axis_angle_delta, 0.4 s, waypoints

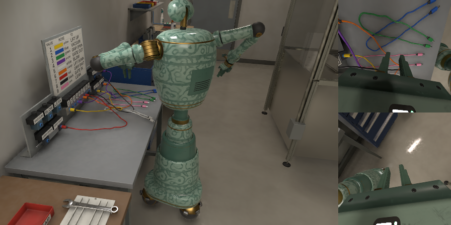R 106 -482 153, 49 0 -87, 1 -100 0, 26. L 392 190 176, 7 -12 -99, -86 -51 0, 26. Base. Camera -1145 1042 827, 68 -56 -47, -61 -79 5

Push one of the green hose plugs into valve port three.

right position: 0.0 0.0 0.0
left position: -3.2 -4.7 -2.3; rotation: -0.07 -0.02 -1.00 38.9
base: 0.0 0.0 0.0
